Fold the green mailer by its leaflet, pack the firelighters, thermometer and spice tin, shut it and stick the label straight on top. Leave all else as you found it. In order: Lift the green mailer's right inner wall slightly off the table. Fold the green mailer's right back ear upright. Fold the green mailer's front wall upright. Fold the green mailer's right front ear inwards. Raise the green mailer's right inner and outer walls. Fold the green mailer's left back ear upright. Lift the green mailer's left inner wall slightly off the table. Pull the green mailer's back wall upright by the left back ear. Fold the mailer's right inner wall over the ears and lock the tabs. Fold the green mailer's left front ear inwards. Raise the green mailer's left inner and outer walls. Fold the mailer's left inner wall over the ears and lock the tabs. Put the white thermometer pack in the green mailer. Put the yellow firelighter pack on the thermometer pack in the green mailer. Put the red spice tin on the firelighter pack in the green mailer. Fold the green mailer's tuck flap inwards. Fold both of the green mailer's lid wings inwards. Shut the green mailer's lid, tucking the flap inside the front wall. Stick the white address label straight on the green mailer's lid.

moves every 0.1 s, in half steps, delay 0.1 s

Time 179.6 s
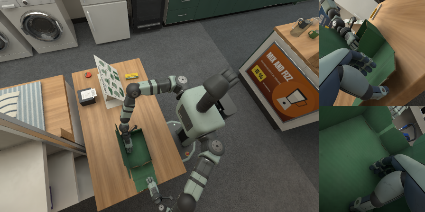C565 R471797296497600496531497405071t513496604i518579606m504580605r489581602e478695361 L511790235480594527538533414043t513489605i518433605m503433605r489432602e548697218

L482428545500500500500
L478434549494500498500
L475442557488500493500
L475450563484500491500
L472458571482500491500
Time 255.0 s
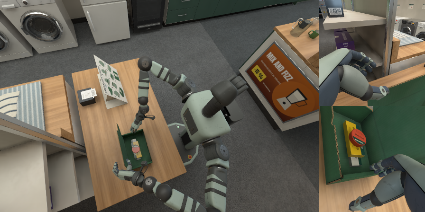C565 R483774325499600504446502416073t513496605i518581607m503583606r489583602e495676397 L469713261468564570594511534043t512489605i518433605m504433605r489432602e572681205

R502532501
R502536501
hold
R503518508503500497500
Rm501502502
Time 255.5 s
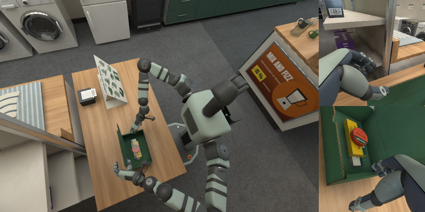C565 R483777325497600502446500416072t513496605i518581607m503581604r489583602e493679396 L469712261468564570594511534043t512489605i518433605m504433605r489432602e571681205

Rm501503502
R503518508 L500510504t500496500i500503500m500504500r500503500
L503528510501502503500t500495500i500505500m500505500r500505500
Rm500504503 L502544516500504504500t500495500i500505500m500505500r500505500
R504516506 L500550517499502504500t500495500i500505500m500505500r500505500
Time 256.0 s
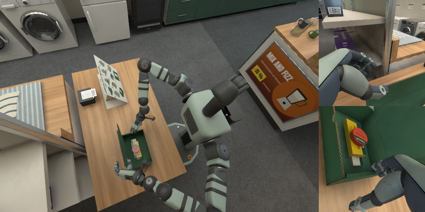C565 R483777325496600501446499416072t513496605i518581607m504581604r489583602e493680397 L469716262468564570594512533036t513485605i518436605m504437605r489436602e571684205

Rm500504503 L497548518499500504500t500496500i500505500m500505500r500505500
R503516508m500505502 L497540514498500506500t500496500i500505500m500505500r500505500
R503516508 L498530510498500506500t500496500i500505500m500505500r500505500
R502514505 L499514504497500507500t500496500i500505500m500505500r500505500
R502514505m500505502 L500506500497500507500t500495500i500505500m500505500r500505500
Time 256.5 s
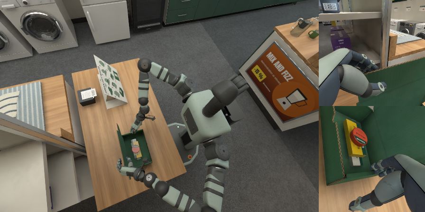C565 R483777325496600501446499416073t513496605i518581607m503582605r489583602e493680397 L469727265465564569593516532022t513479605i518444605m504444605r489444602e569688205

L500502500498500510500t500495500i500505500m500505500r500505500
Rm500506502 L502502501498500510500t500495500i500505500m500505500r500505500
Rm500506501 L502502501496500511500t500495500i500505500m500505500r500505500
Rm500507501 L502502501494500515500t500495500i500505500m500505500r500505500
L499502502495500517500t500495500i500506500m500505500r500505500
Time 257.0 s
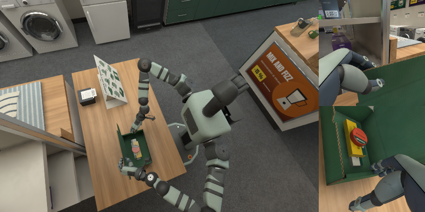C565 R483777325497600501446499416073t513496605i518581607m503581606r489583602e493679397 L469727265460562567592525531009t513473605i518451606m504451606r489451602e570690204

L499502502494500521500t500495500i500506500m500506500r500505500
R502514505m500507500 L502502501491500529500t500494500r500504500
L506504502488500534500t501487495i499508496m500503498r500506500
Rm500507500 L511506504488500536500t503475488i498516492m500505496
Rm500507500 L515508506488500536500t504466479i498521488m500507494
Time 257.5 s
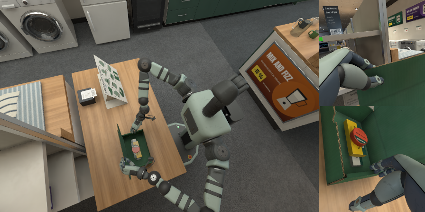C565 R483777325497600502446500416073t513496605i518581607m503582606r489583602e493679397 L469728265447557563584547528000t513469606i518454606m504458605r489458603e571696203

L517508507489500539500t502469482m501506496
L515510506489500539500m501505497e496554505
L513514505487498538500t500472483i497523488
L513520505488498536500t500472484
R501514503 L515526506488500534500
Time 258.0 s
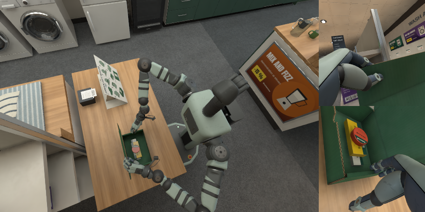C565 R484777325497600502446500416074t513496605i518581607m503583605r489583602e493679397 L473729267430543557564574522000t516465603i518453606m504459604r489461602e571708203

L516530504489500532500
L514534503490498530500t499473484m501507496
R499514502m500505501 L507532503491498522500t498474485
L502524501t498475485m500509495r501504498
hold
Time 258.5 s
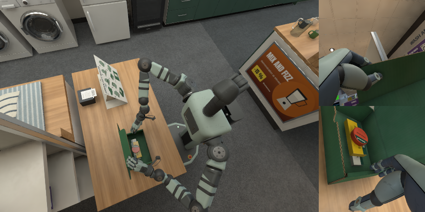C565 R484777325497600502446500416074t513496605i518581607m503584605r489583602e493679397 L477732268420527553540591514000t516463603i518453606m505456604r489460603e568718206

Lt498476486i497525487r502505497
Rm500505501 Lm503510494
L499524502498500499500t498487494i499513494m502505497r501503499
L502538505496498505500t500499500i499500500m499500500r499500500
L505546509493496506500t500501500i499500500m499500500r499500500
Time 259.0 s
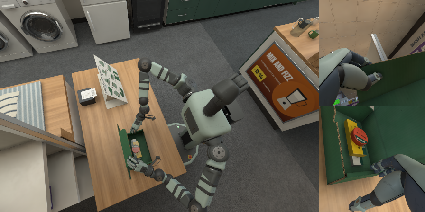C565 R484777325497600502446500416074t513496605i518581607m503583605r489583602e493679397 L477733268419525553537592514000t516463603i519453606m502456604r490459603e567719207

L505544509495494502500i499500500m500501499r500501499
L505540509494492498500t499501500m501502499
L505538509495488496500t500501499i500499499r501504498
L507536509497488492500t500504500i500495500m500499498r501503497
L509534510498488488500t499509500i500493499m501494498r502501495
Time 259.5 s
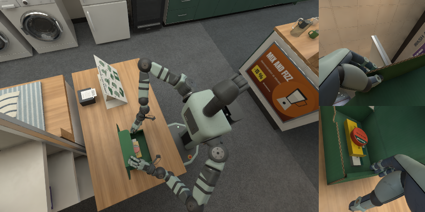C565 R484777325497600502446500416073t513496605i518581607m503583605r489583602e493679397 L479740269414523545532594511003t515467604i518451606m500451606r487449606e566725210

L507536509500488485500t498514500i500491499m502490498r503494495
L507538509499488482500t498516500i500490499m502488498r502493495
L503536508499488480500t499513500i500490500m504487498r502492495
L500534506501488477500t499508501i500491501m503489499r501495496
L499532504501490475500t500504501m503494500
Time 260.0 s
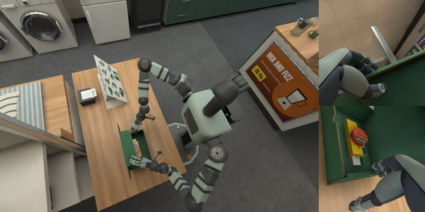C565 R483777325497600502446500416073t513496605i518581607m503583605r489583602e493679397 L482747271412533535539591514037t513485604i518438605m503432604r491429601e566729211

L497530503501492475500r500503499
L497526503503494477500m501503501r499507500
L497524503502494479500m501506501r498510501
L506502496505498476500m500507501r498511502
L525470486512504470500m498506501r498512502
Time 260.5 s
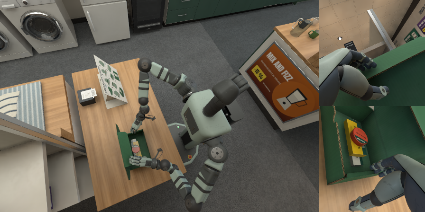C565 R483777325497600502446500416073t513496605i518581607m503583605r489583602e493679397 L482752271417547528553583519046t513489605i518433606m506427604r492421599e565729212

L534446475507510473500m497504501r498510501e565418446
L529442471490516481500r498510501
L519444469475522488500r498509501
L512446466465526490500
L508448464462528493500r500499501
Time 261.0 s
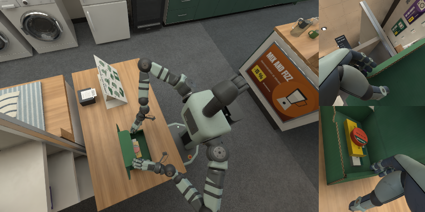C565 R483777325497600502446500416073t513496605i518581607m503582605r489583602e493680397 L488741265430564532569572509043t513489605i518433606m503433605r489437601e581709201

Rm500507501 L506450464459528494500r500495501
L501458460459528494500r500494501
L494470455459528494500r500496500
L488482448459528494500
Rm500507501 L484492444459528494500
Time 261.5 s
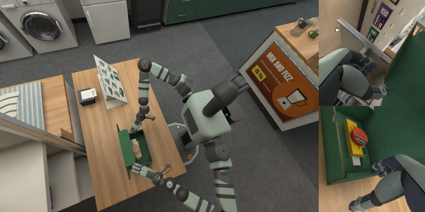C565 R483777325497600502446500416073t513496605i518581607m503582605r489583602e493679397 L489729253441578521569562462043t513489605i518433606m503433605r489433602e595695199

L481496445459528494500
L479496444459528494500
Rm500508501 L483496457469522496500
L493498480486510497500
hold
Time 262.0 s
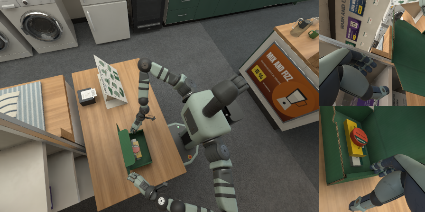C565 R483777325497600502446500416073t513496605i518582607m503582605r489583602e493679397 L485728239448585508559543432043t513489605i518433606m503433605r489432602e591690200

L499500502498500499500
Rm500509500 L499500502
L500500500500500500500
R502494505503500497500t500495499i500506498m500515499r500506500 L497502501501504503500t500503500i499497500m500497500r500497500
R502458505503500499500t500493499i500508498m500518499 L493504506500514504500t500507500i499494500m500493500r500493500
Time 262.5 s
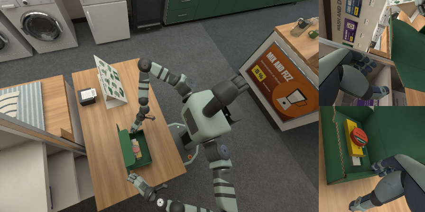C565 R483777325497600502446500416073t513496605i518582607m503582605r489583602e493679397 L485728239449586506559541430043t513489605i518433606m503433605r489432602e591689200

R495422507497494503500m500508499r500506500 L490506509498522506500t500510500i500491500m500490500r500491500
R490406515493482508500m500496500 L490504509499526508500t500511500i500489500m500489500r500489500
R478408532487468512500m500492501e558488597 L490504513498530510500t500511500i500489500m500489500r500490500
R463420543480454518500e563522611 L488506514499532508500t500511499i500490499m500489500r500489500
R451428547477444521500m500497500e561538602 L483506515499532508500t500509498i500492498m500491499
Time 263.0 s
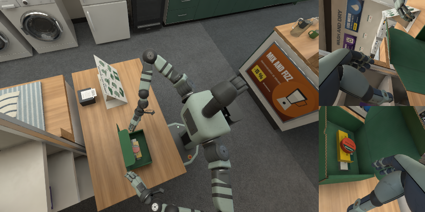C565 R479757329490599494461491408080t513489603i518589604m503592605r489591603e507673417 L482729241446582518539543418074t513504605i518417606m503418606r489418602e583689200

R448434539476442523500 L482508512499530508500m500494500r500494500
R449430519475442525500 L486510509498530510500e455508510
R455426488477442525500 L486508507498530510500t500501500m500499500e452506513
R460426467477442525500 L486506507499530508500e448504516
R460434456478442523500 L486506509499532508500e448502518
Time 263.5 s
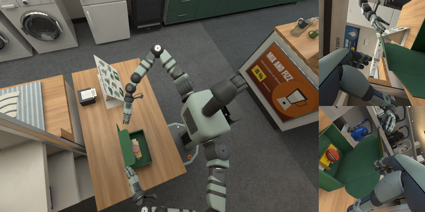C565 R465738332480591464516467407080t513489603i518589604m503590605r489590603e510677423 L477731244447578532511544411080t513511603i518411604m503410605r489410602e572690203

R453458451476442523500 L486506509499532508500e447506520
R446492442476442523500 L485506511499530508500
R449520443479448520500 L487506510499526508500
R461524452483458517500 L490506509498522506500
R477514471489474511500 L496502505499514504500
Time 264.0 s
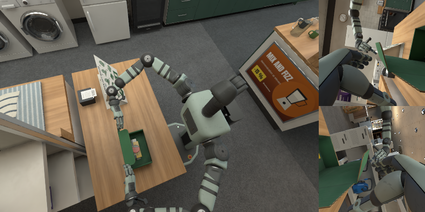C565 R454732319487579440561458433080t513489603i518589604m503590605r489590603e496682406 L473733247451575544486543411080t513511603i518411604m503410605r489410602e562691207

R494504489495490507500
hold
hold
hold
hold
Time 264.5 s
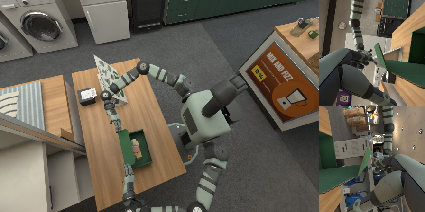C565 R451734315491575434571459443080t513489603i518589604m503590605r489590603e492688399 L473733247452575546479542412080t513511603i518411604m503410605r489410602e559691209

hold
R502500501 L500502500
R504500501
hold
L503498499
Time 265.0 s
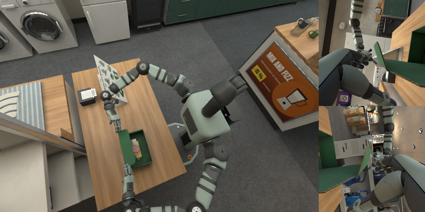C565 R450734315491575435571459442080t513489603i518589604m503590605r489590603e492688398 L472734247453575547479542412080t513511603i518411604m503410605r489410602e558691209

hold
hold
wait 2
R504500500t500503501i500498501r500499500 L503500503t500499500
R506512496t500505501i500495501m500496500r500496500 L506512507t500495501i500504501m500504500r501504500
R509524495t500507502m500499500r500495500 L506524511t500495502i500502501m500502500r501505500
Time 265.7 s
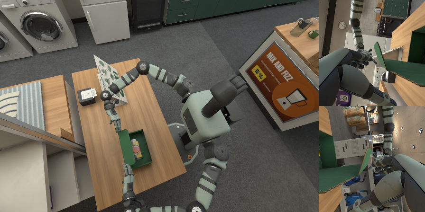C565 R450734314491575435571459442080t513490603i518589604m503590605r489590603e492688398 L472734247453575546480542412080t513511603i518411604m503410605r489410602e558691209

R511532494t500510502i500494501m500498500 L508530512t500484504i500508503m500505501r500504500
R511532494498500499500t499500500i500499500m500497500r500500499 L508532512t500498500i500502500m500502500r500501500
R512532498i500501500r500499500 L511534511t500496501i500505501m500503500r500501500
R514532501501500498500 L512530509500498500500t500487501i500509501m500506500
R516526502504508495500r500499500 L514526508500492496500t500504499i500499500m500501500
